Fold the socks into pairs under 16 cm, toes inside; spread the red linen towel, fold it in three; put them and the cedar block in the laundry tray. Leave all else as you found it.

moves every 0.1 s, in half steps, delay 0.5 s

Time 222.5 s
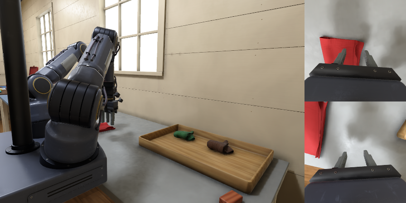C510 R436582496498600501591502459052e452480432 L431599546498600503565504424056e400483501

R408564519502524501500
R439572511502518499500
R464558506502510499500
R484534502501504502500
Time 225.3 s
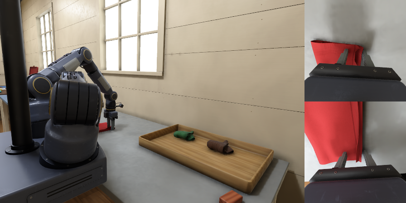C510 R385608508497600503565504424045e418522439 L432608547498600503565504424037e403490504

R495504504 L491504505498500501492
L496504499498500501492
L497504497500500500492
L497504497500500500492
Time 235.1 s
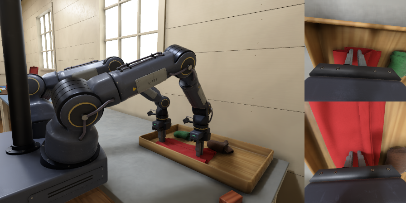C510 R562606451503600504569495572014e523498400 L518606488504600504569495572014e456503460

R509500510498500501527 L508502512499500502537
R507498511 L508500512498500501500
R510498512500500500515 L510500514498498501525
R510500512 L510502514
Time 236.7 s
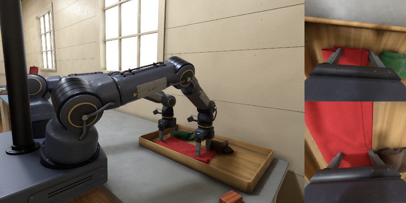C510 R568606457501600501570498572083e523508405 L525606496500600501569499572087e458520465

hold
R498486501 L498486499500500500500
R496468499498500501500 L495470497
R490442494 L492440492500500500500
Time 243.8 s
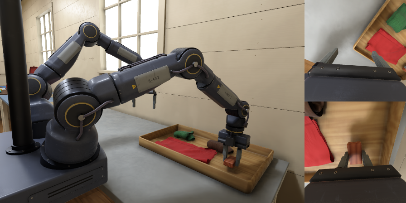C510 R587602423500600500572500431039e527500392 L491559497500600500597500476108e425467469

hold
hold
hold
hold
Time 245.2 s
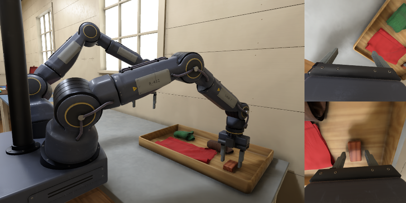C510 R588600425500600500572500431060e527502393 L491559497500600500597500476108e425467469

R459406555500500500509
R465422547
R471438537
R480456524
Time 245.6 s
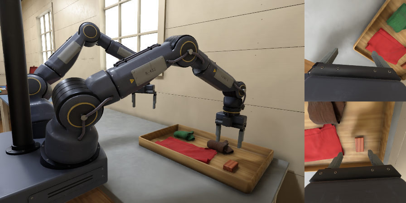C510 R584579430500600500572500431085e521489394 L491559496500600500597500476108e425467469

R487474514
R493488506
hold
hold
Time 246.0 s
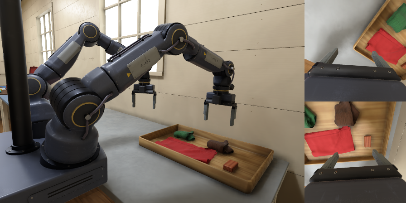C510 R576560442500600500572500431107e514481397 L491559497500600500597500476108e425467469

hold
hold
hold
R498500499
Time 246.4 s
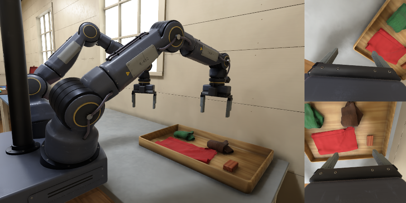C510 R573554445500600500572500431107e512480398 L491559497500600500597500476108e425467469

hold
hold
hold
hold
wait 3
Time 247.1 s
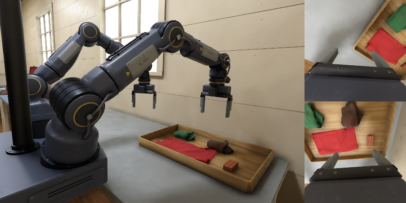C510 R573554445500600500572500431107e512480398 L491559497500600500597500476108e425467469

hold
hold
hold
hold
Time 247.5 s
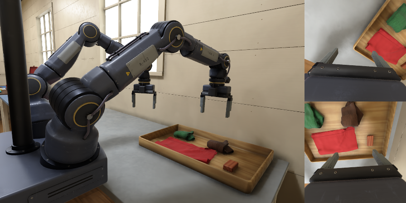C510 R573554445500600500572500431107e512480398 L491559497500600500597500476108e425467469

hold
hold
hold
hold
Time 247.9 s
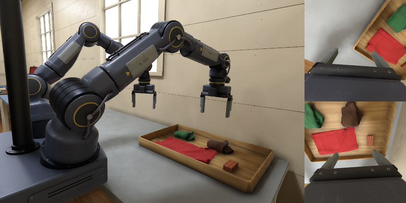C510 R573554445500600500572500431107e512480398 L491559497500600500597500476108e425467469

done
